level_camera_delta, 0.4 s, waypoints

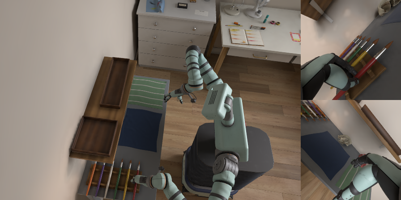R 181 1117 736, 0 100 0, -99 0 12, 81, tips 13 -10 103, 18 89 104, 3 90 105. L -30 1285 309, -26 96 4, 96 27 -13, 4, tips 13 -30 104, 19 -46 106, 4 -47 106. Base. Camera 2111, 3 83 55, 100 -4 0

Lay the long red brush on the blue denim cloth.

R500500500 L499490500500500500496t502486494i499510496m500508497 B500500500
